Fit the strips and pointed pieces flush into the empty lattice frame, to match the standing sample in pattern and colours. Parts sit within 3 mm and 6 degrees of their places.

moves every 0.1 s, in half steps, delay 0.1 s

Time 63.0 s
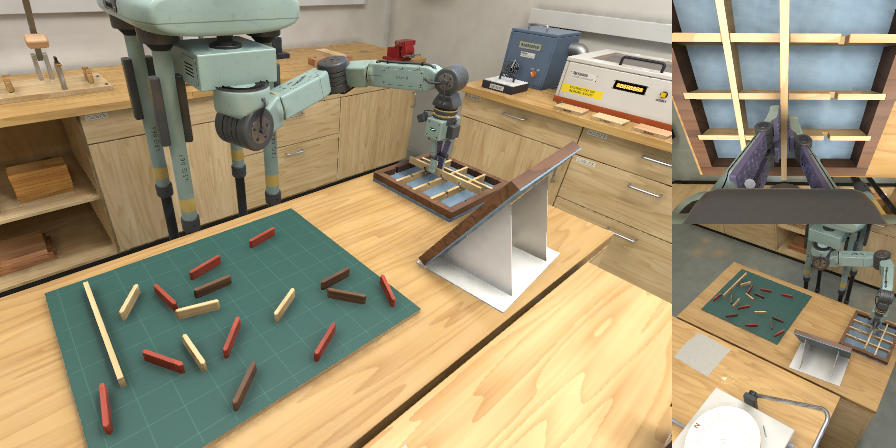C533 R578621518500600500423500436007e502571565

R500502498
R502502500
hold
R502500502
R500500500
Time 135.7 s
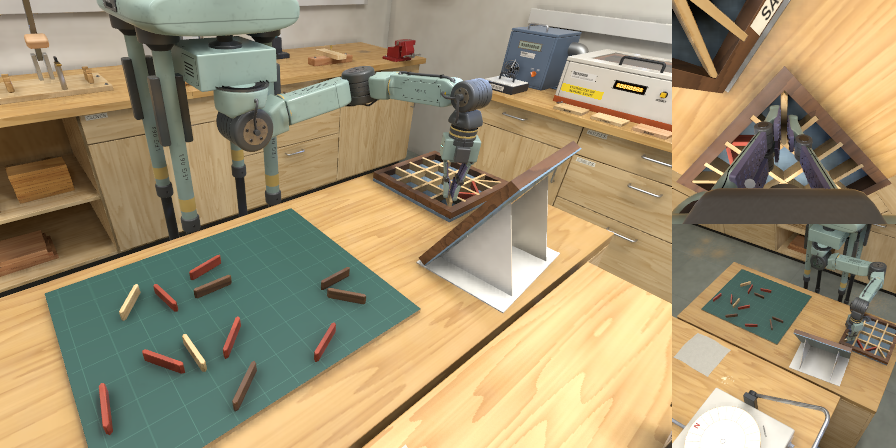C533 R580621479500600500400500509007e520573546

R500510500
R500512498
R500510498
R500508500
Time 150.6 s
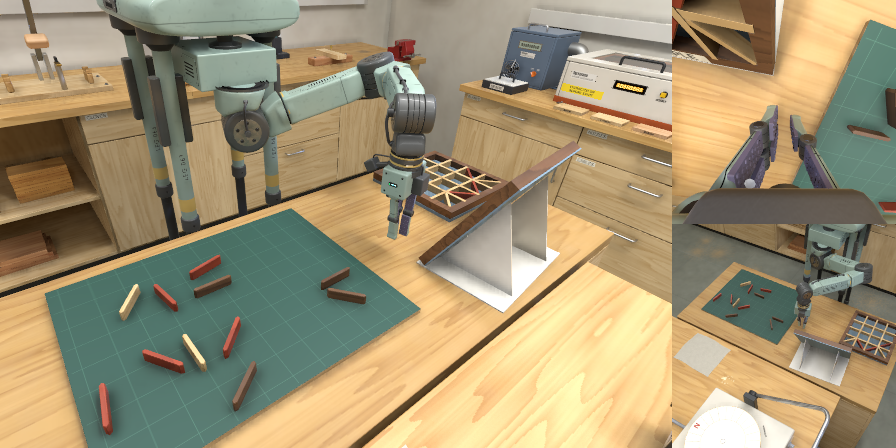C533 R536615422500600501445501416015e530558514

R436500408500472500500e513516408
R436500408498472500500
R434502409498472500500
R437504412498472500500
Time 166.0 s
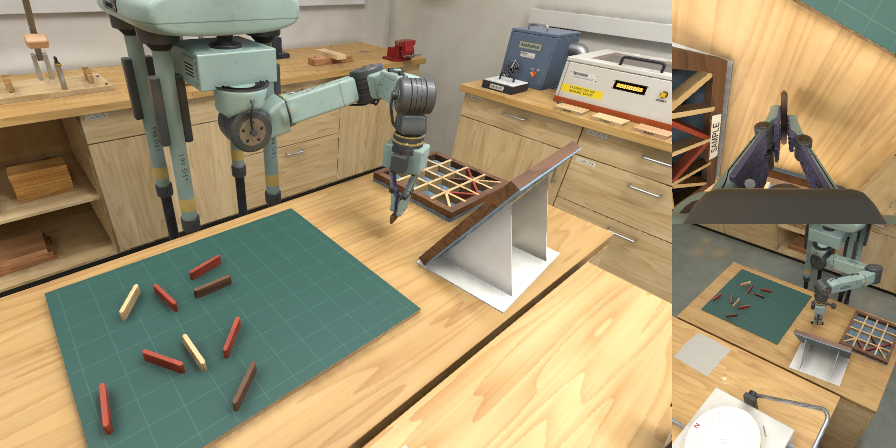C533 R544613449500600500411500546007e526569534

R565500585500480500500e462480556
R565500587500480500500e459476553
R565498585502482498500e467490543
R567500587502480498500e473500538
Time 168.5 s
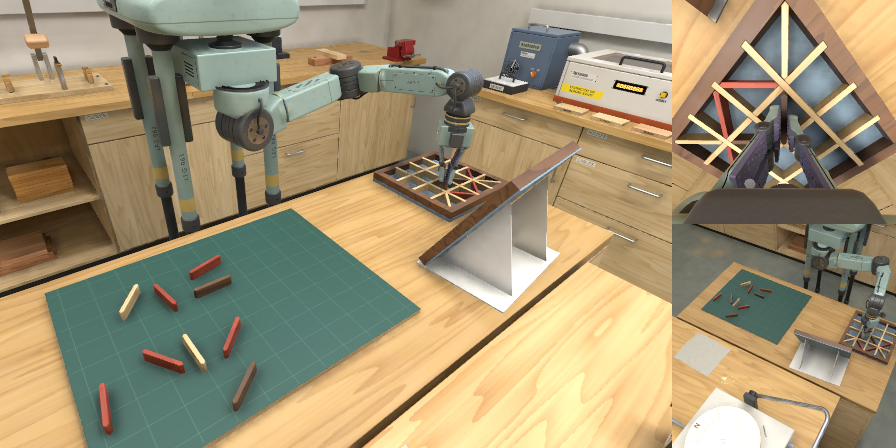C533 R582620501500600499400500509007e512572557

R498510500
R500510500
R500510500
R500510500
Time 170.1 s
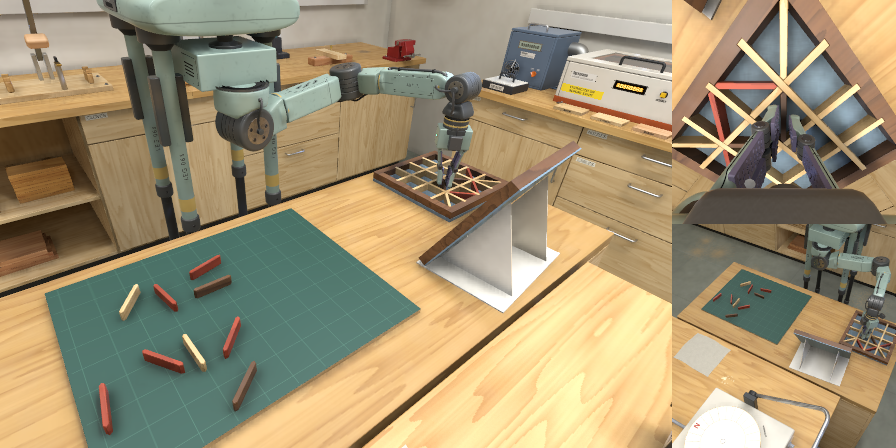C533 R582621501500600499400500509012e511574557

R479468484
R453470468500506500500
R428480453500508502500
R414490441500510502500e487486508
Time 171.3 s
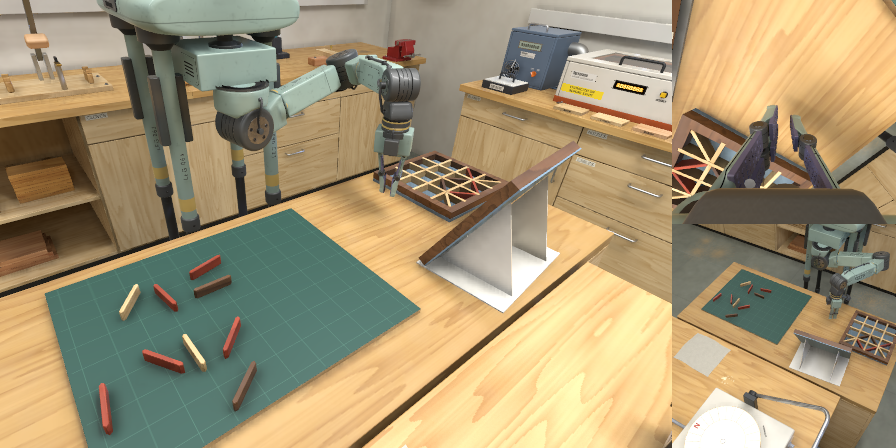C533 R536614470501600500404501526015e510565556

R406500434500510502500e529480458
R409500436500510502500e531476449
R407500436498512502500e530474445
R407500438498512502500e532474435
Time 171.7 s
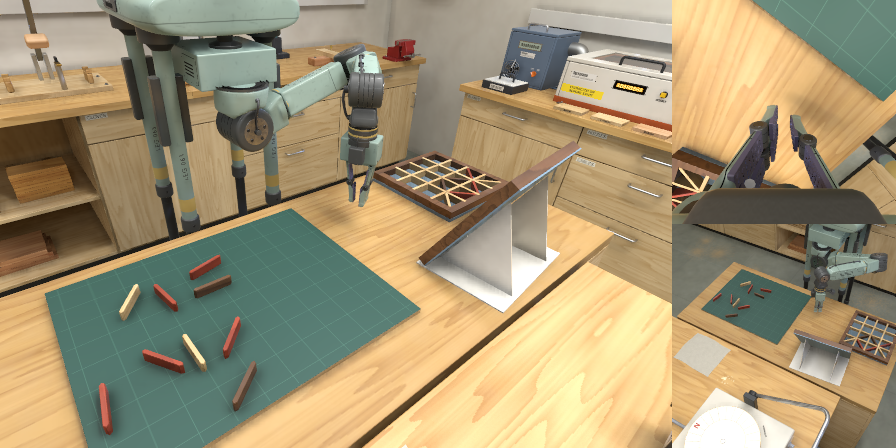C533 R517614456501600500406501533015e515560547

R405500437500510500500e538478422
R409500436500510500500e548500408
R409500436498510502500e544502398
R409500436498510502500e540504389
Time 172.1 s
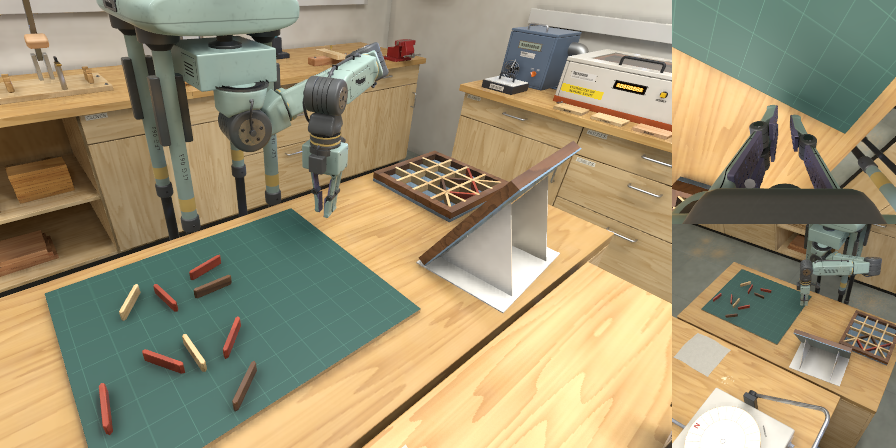C533 R497614443501600501409501541015e524556531

R407500436498510502500e534506378
R407500436500512502500e522498370
R409500436500512502500e515508363
R409500438498510500500e503506365
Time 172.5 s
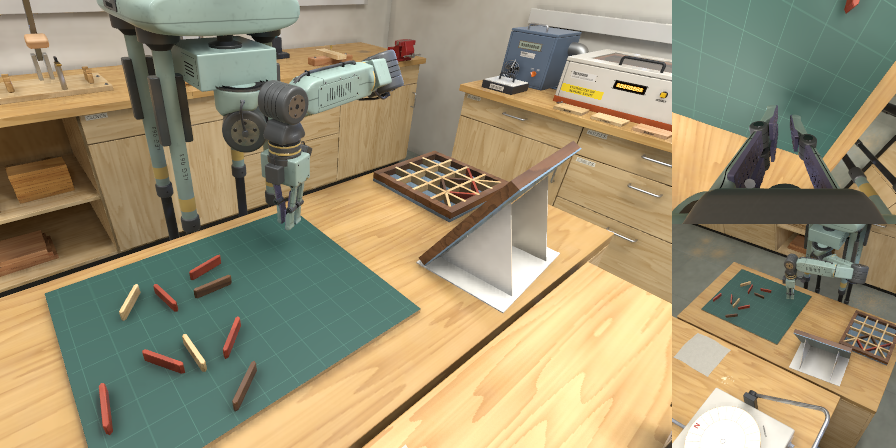C533 R478614429501600501412500548015e531556505

R407502436498510500500e494512359
R407500436498510500500e480512359
R407500436500510502500e467504370
R411502439500510502500e456490388
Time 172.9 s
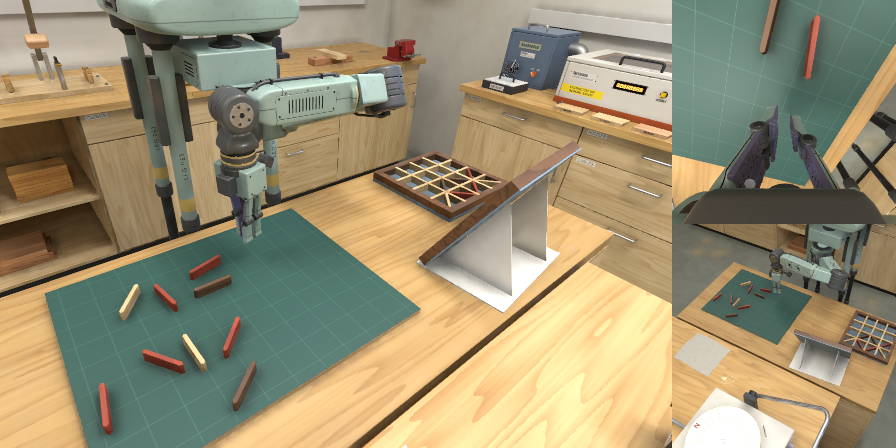C533 R459615416501600501416500554015e529557475

R420506444498510500500e453492401
R439512457498508500500e467514423
R460516471e483534444
R483512485498502502500e494532471
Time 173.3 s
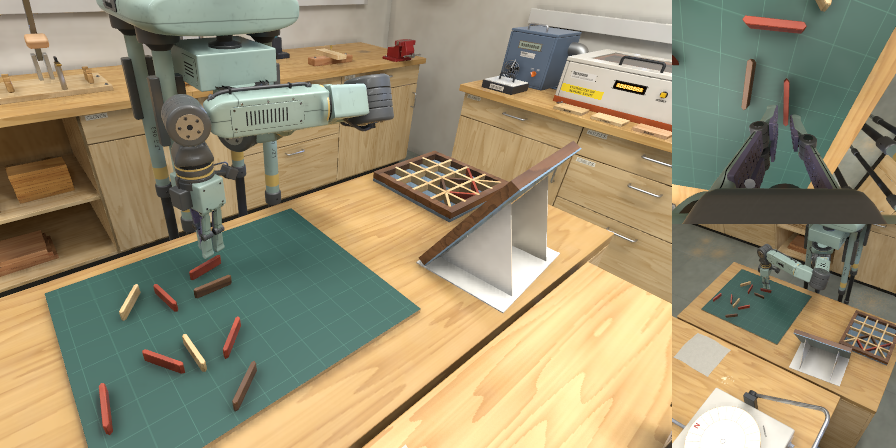C533 R444616405501600501420500559015e521557453

hold
R500500500498500500500
R500500502
hold
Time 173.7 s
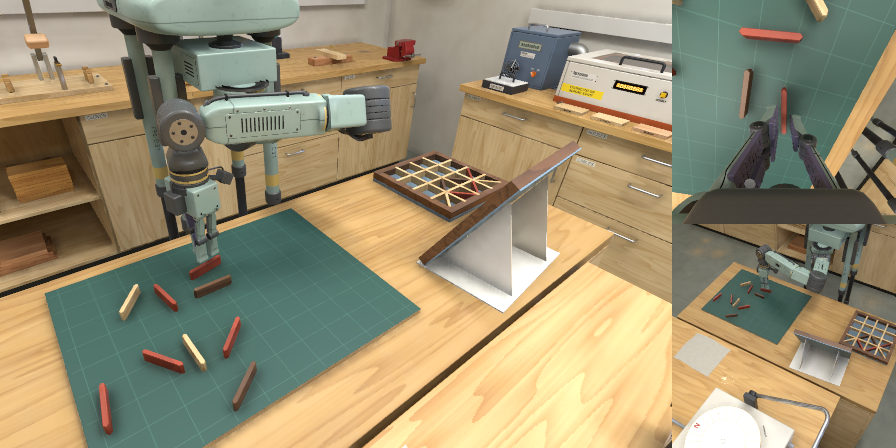C533 R442617404500600500420500560015e520561450

hold
hold
R500514500
R500528500
R500532500
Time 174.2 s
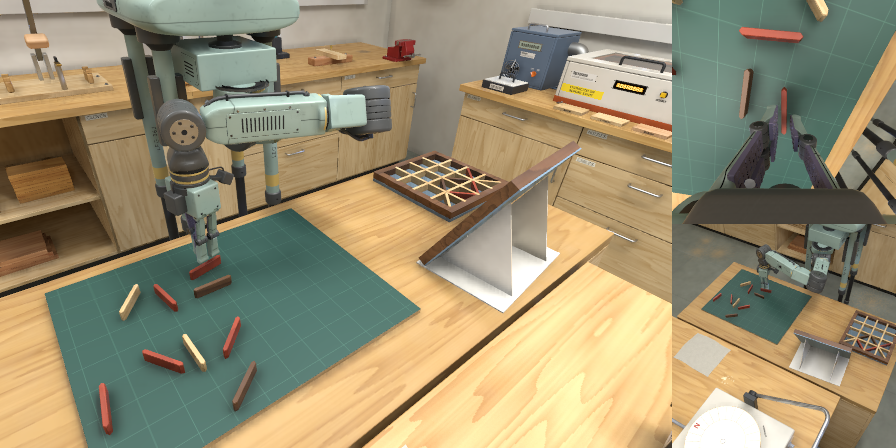C533 R442618404500600500420500560015e520561450

R500526498
R500516500
R500508500
hold
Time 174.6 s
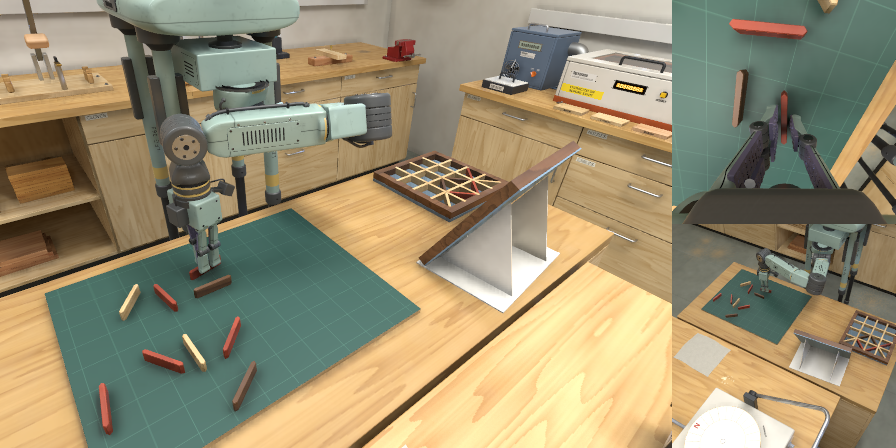C533 R442624404500600500420500560015e521564449

hold
R500500500500500500485
hold
hold
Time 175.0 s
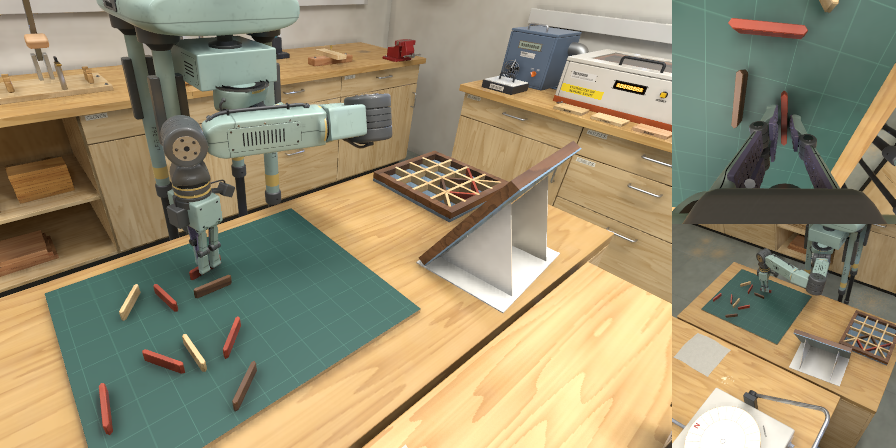C533 R442624404500600500420500560014e521564449

hold
hold
hold
R500496500
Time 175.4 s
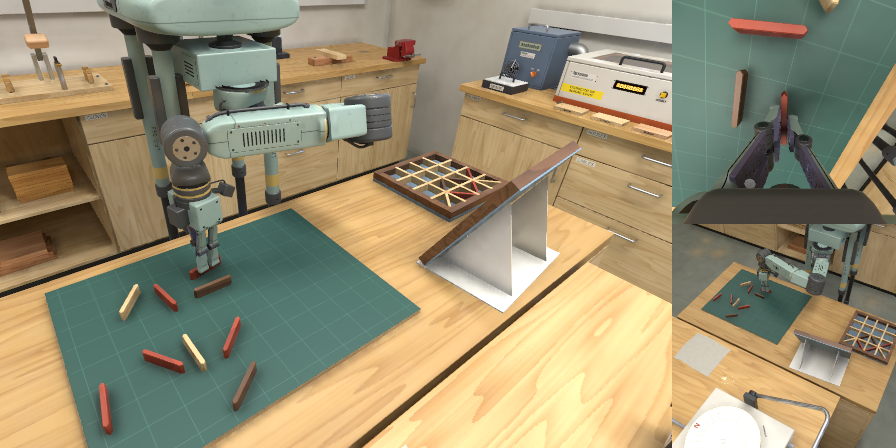C533 R442624404500600500420500560007e521564449

R500478500
R507460503500502500500
R530454521500508500500e518484539
R558456540500512500500e535492569
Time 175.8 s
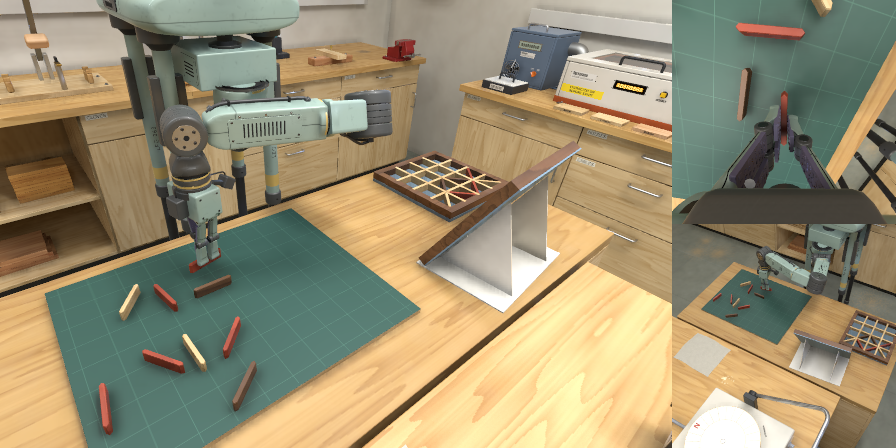C533 R443619405500600500421500561007e521563450

R581470554500518500500e550514592
R588488559502520500500e549530599
R593498562502522500500e547542609
R595500563502522500500e536522624
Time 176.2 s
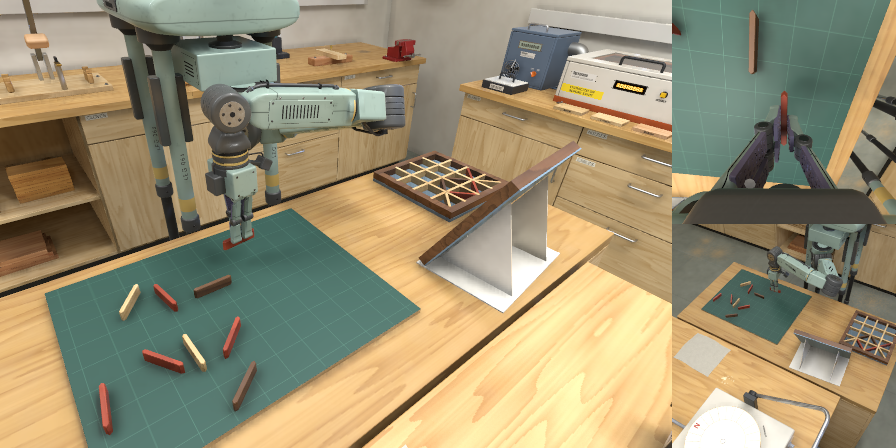C533 R460613416500600499429500570007e530565468

R598502565502522498500e524506636
R593502564502522498500e510498637
R593500562502522500500e497496637
R593500562502520500500e485490637
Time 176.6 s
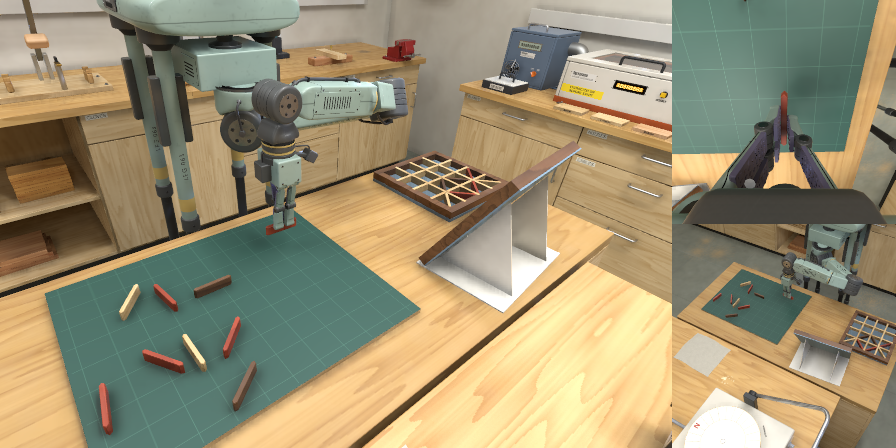C533 R480613430500600500441500581007e535569496

R595500563502520500500e479504628
R595502563502522498500e470502622
R593500560500522498500e458490614
R593500560500520498500e454490602
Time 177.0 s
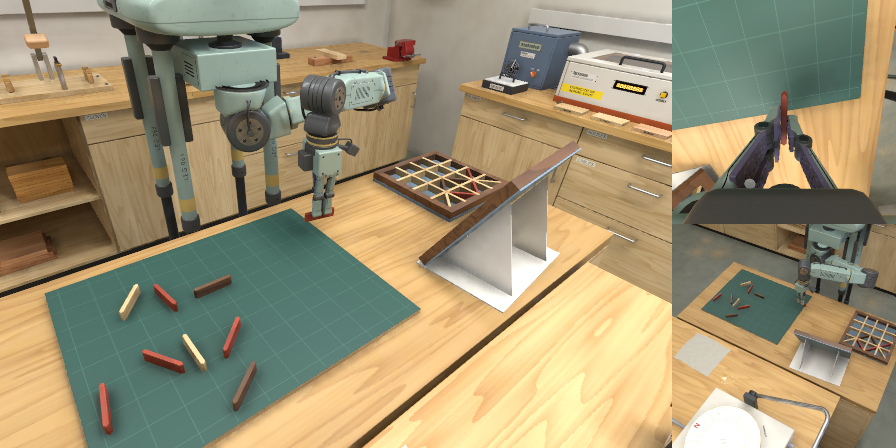C533 R500614443500600500454500589007e530569524

R595500563502520500500e452490592
R593500562502522500500e457498575
R595500561500522498500e459506565
R595500561500522498500e458494557
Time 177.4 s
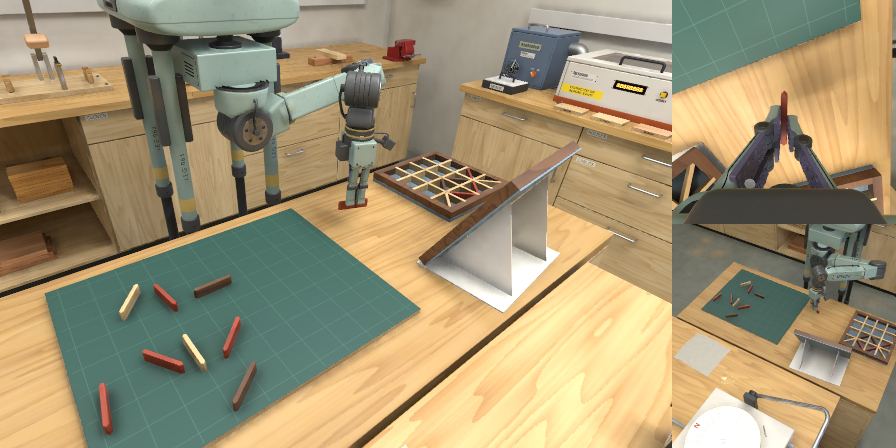C533 R519613456499600500469500595007e521568543

R595500563502522498500e464496546
R595500563502522498500e472504536
R593500562500522500500e471490530
R595500561500522500500e477488521
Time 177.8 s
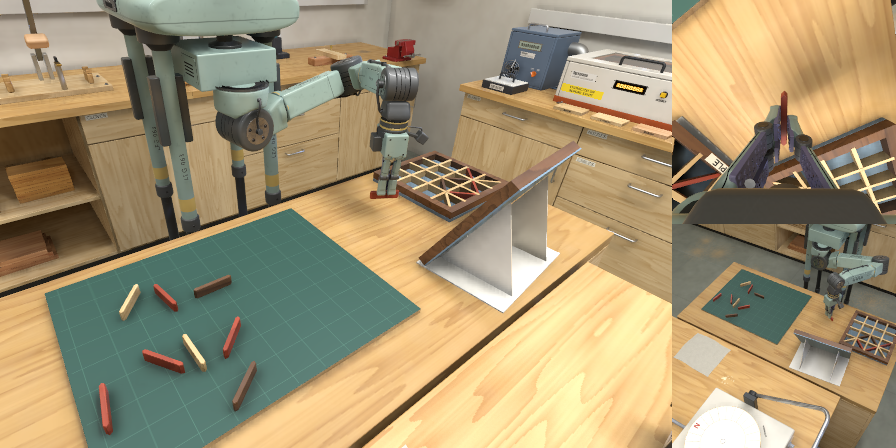C533 R539614470499600500484500599007e513569554

R595500561502522498500e488504514
R595502561502520498500e498516509
R592504558502520498500e503518504
R583508551500520498500e506518499
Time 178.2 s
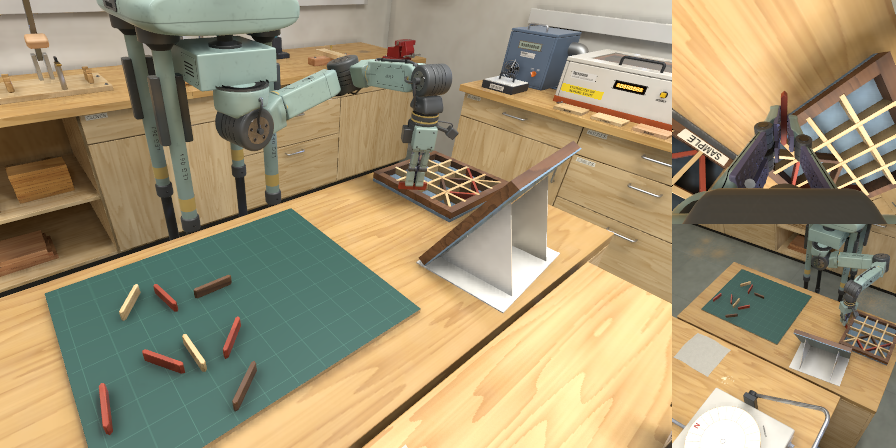C533 R559614483499600500499500600007e510569557

R560518538500514498500e506518499
R539522523502508498500e504514499
R518514509502504498500e502506500
hold
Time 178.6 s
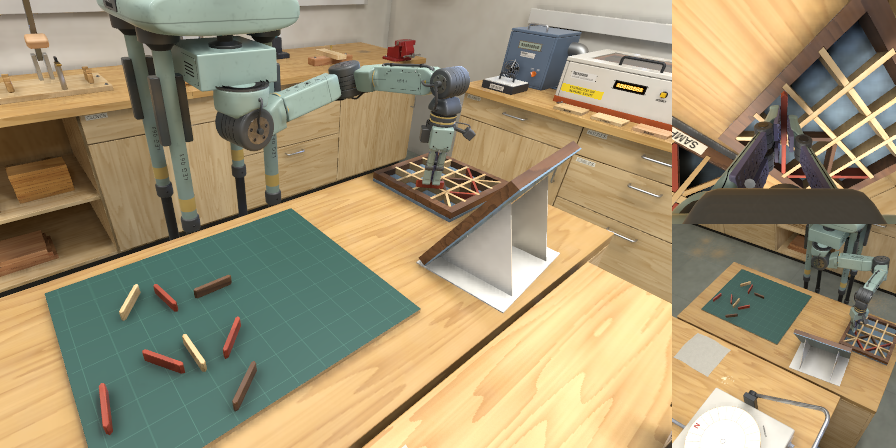C533 R570617491500600500508500600007e511572557

hold
hold
R502502500
R502504500
R500508498
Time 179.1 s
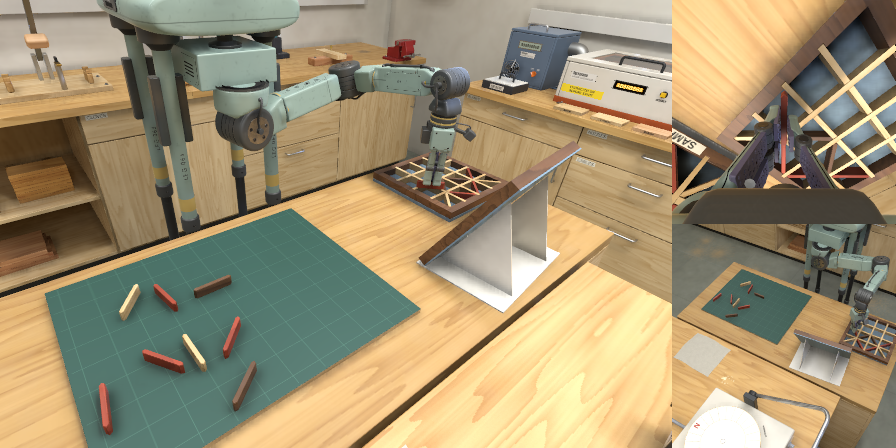C533 R570617491500600500508500600007e511572557

R500510498500502500500
R500510498
R500510500
R500510500
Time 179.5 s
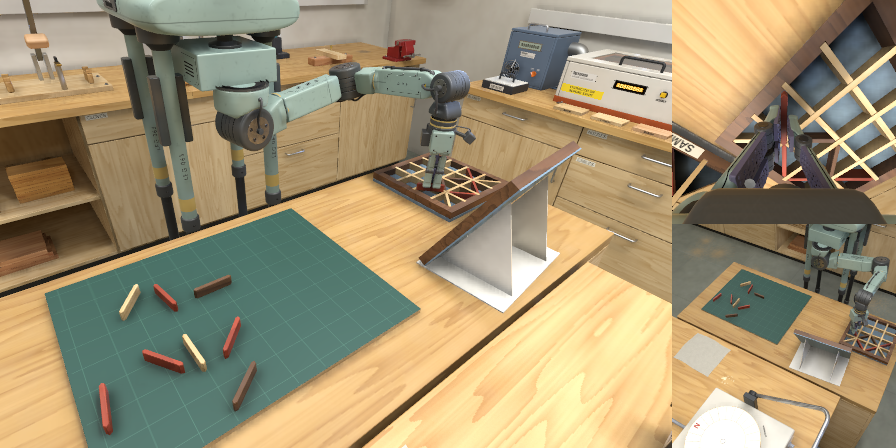C533 R570619491500600500509500600007e511574557

R500510502
R500510502
R500512502
R500512500
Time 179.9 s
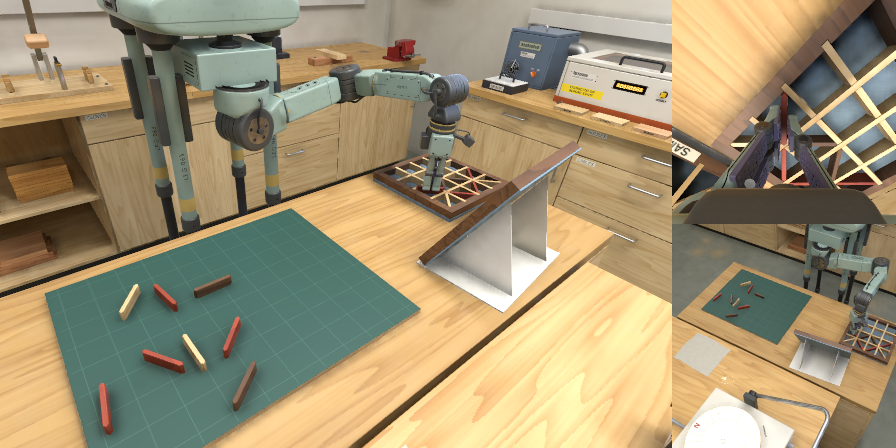C533 R570621491500600500509500600007e511575558

R500510500
R500510500
hold
hold
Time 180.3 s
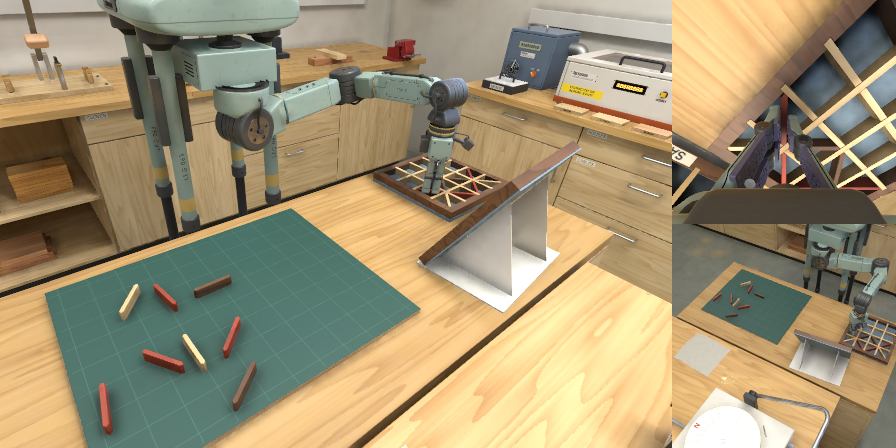C533 R570623491500600500509500600007e511576558

hold
R500502500500500502510
R500502500500500502505
hold
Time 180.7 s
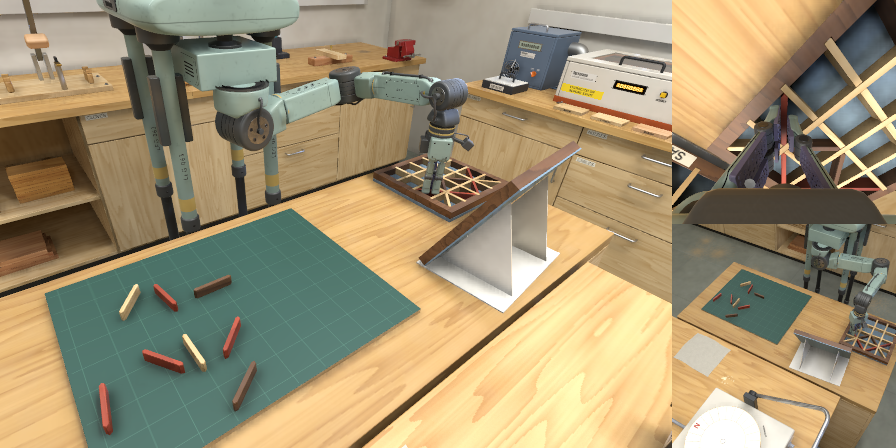C533 R570623491500600500509500600008e511576558

hold
hold
R500498500
R500492500
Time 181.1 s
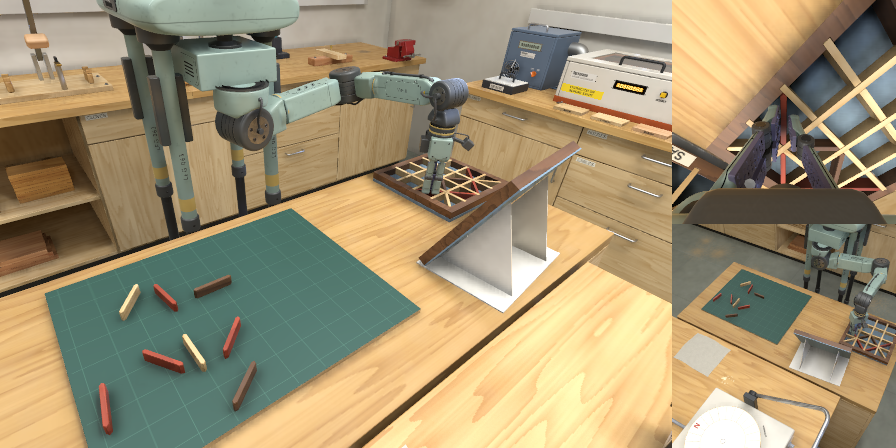C533 R570623491500600500509500600012e511576558

R500486500
R497478496500498500503
R492470489500496500500e499478496
R479466473500490500500e502476491
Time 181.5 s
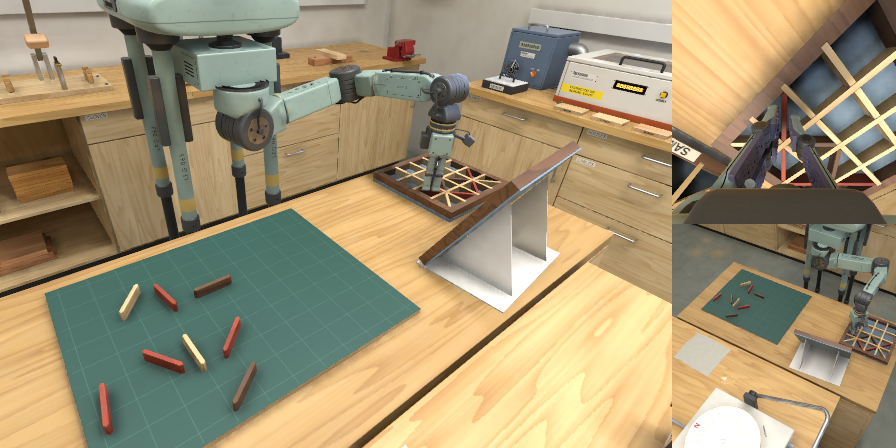C533 R570620491500600500508500600014e511575558

R458472449500482500500e506474487
R442482430500476500500e511478482
R433490417500472500500e516476475
R431496413500470500500e521482470
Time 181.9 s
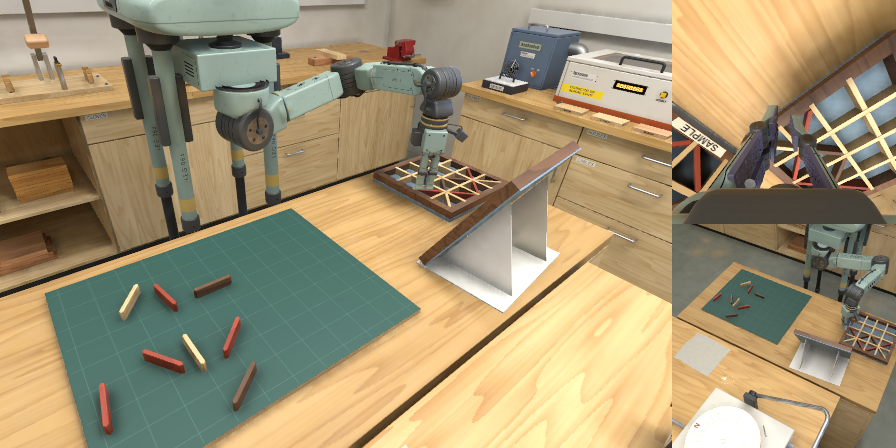C533 R561615479500600500494500600015e513570555

R431500415500470500500e522480465
R429500414498470500500e524476457
R429500416498470502500e526476452
R431500417498470502500e526474446
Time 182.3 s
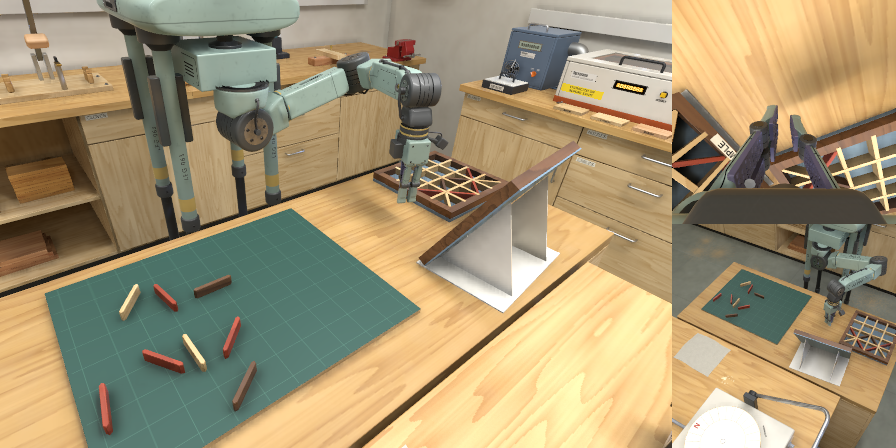C533 R546614461501600500473500596015e517565547

R429502414498470500500e527472438
R428500412500470500500e526468432
R429500416500470500500e525472426
R431500415498470500500e532500423
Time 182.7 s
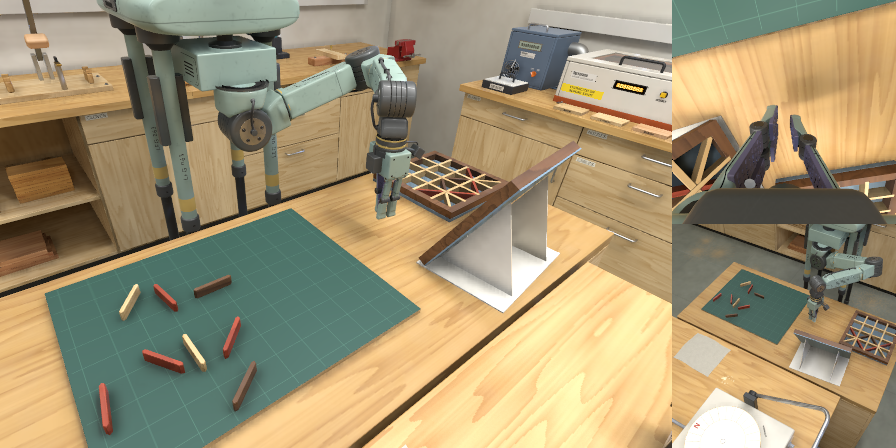C533 R531614442501600501452500588015e523559534

R431500417498470500500e531506417
R431500417498472502500
R431500415498470500500e523504404
R431500415498470500500e520510401
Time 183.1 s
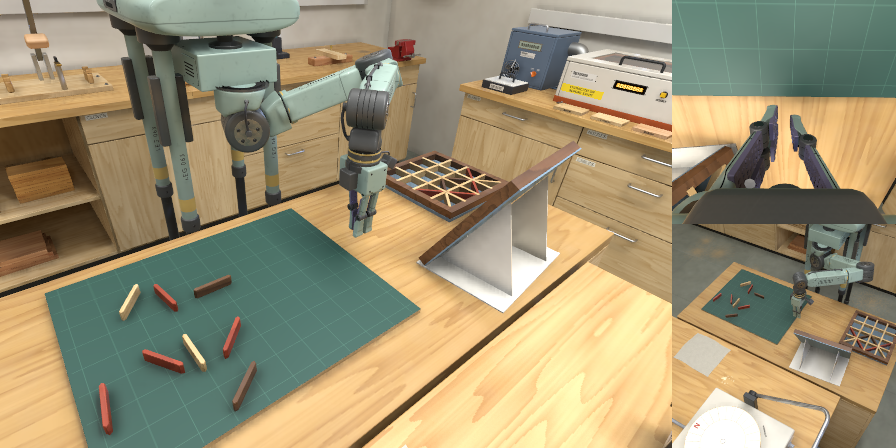C533 R517614424500600500435500576015e529557516

R431500415500470500500e509496399
R431500415500470500500e504504393
R431498415498470500500e498510394
R431500417498472500500e489500398
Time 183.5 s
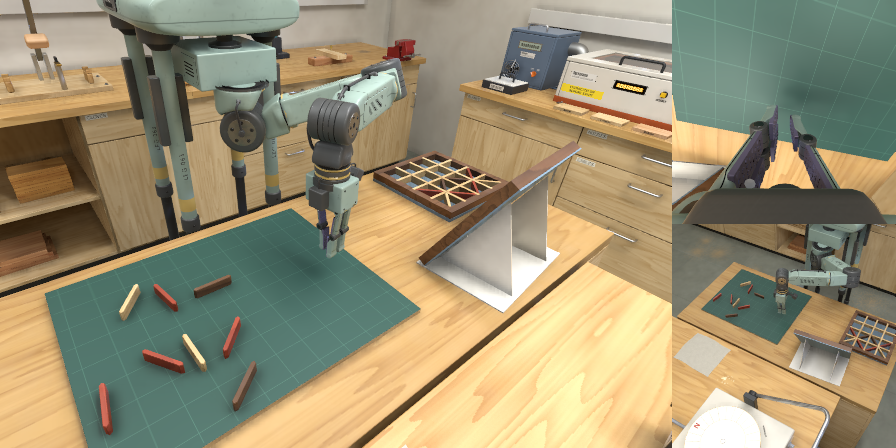C533 R502615406501600501419500559015e532558494

R429500416498472500500e477486399
R429500414498470500500e474498397
R431500415498470500500e472516395
R429500414498470500500e466518396
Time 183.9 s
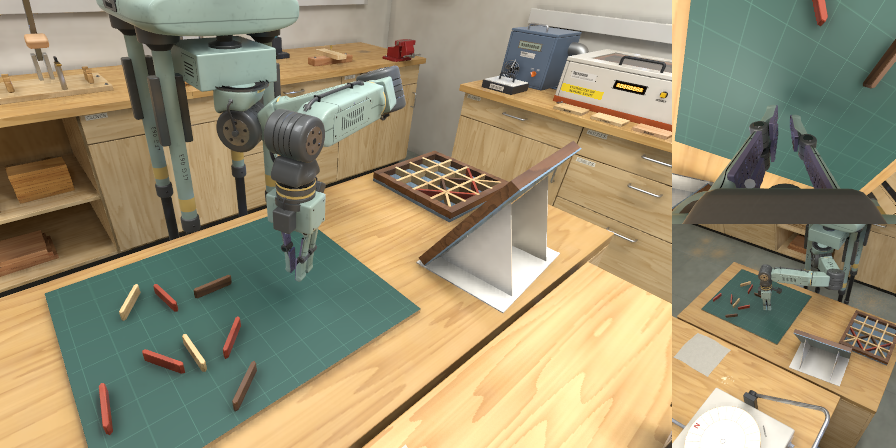C533 R487614388500600501409500541015e528557472

R431500415498470500500e456502405
R431500415498470500500e446492410
R434504419498472500500
R444510431498476500500
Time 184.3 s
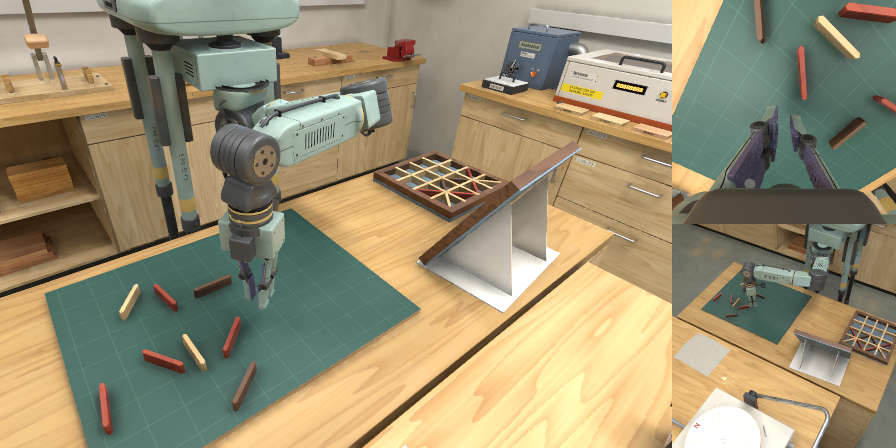C533 R473615370500600501402500520015e519558450

R460514451498482500500
R476516470498490500500
R490510488
hold
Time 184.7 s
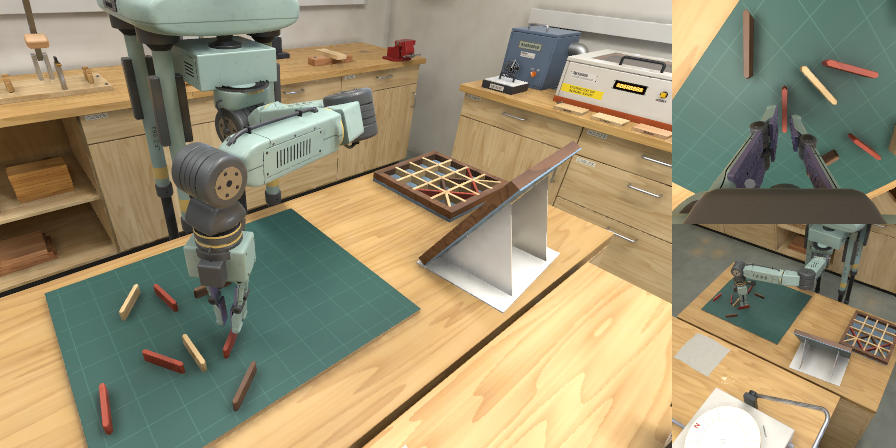C533 R465617361500600501400500509015e511560439

R502500500
hold
R502504500
R500518500
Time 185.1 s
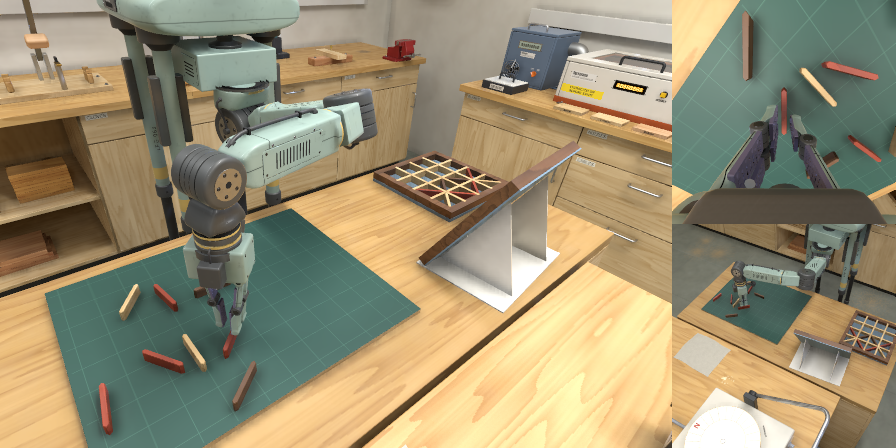C533 R465618361500600500400500509015e511561438

R500528500e502506500
R500530500
R500520500
R500514502500498500500
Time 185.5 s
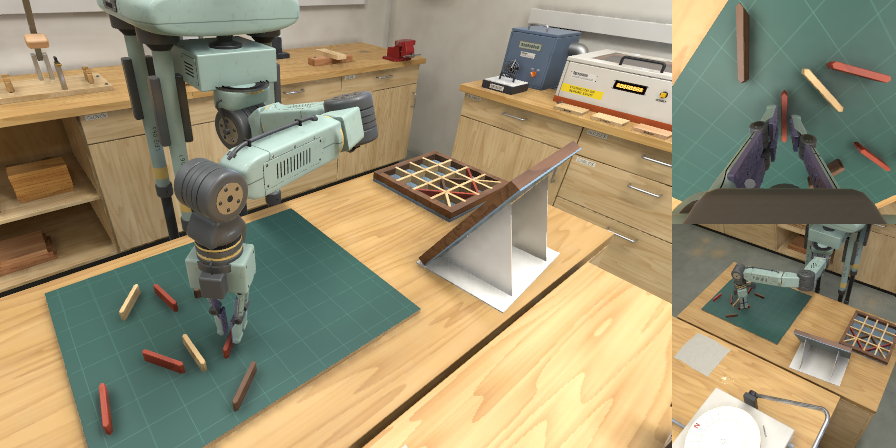C533 R465623360500600500400500509015e512562438

hold
hold
R500500498500500500485
hold
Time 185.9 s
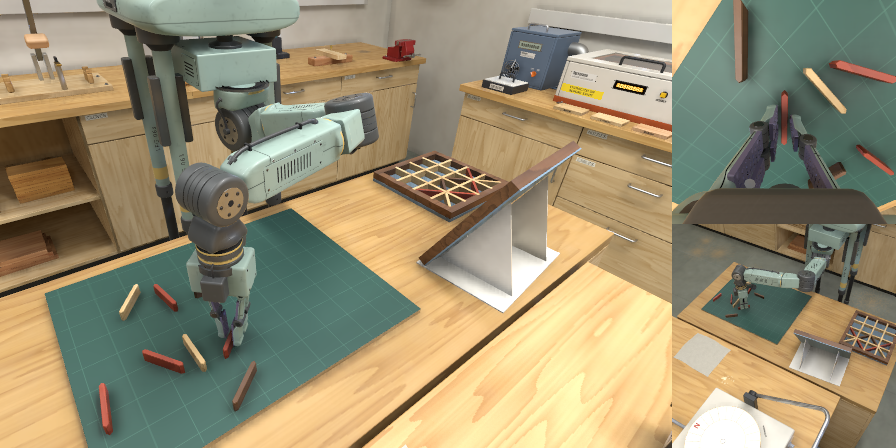C533 R465624361500600500400500508015e512563438

R500500500
hold
hold
hold
hold
